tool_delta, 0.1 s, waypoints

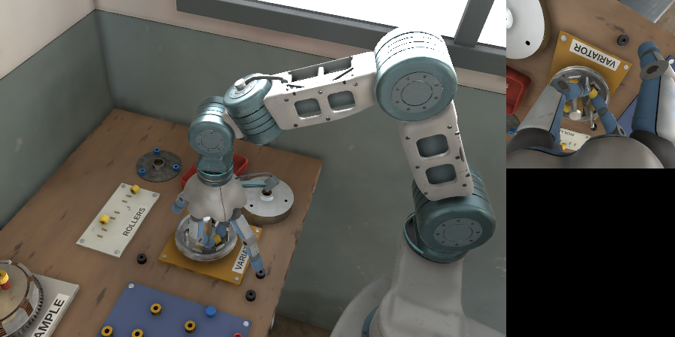R -35 704 554, 0 100 0, -63 0 -77, 10, tips 0 -14 157, 102 0 153, 0 15 158, -102 0 154. Camera 764, 4 69 72, 100 -5 0

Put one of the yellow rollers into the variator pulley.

R501501503500500500490t500505498i500500500m500492496r500500500
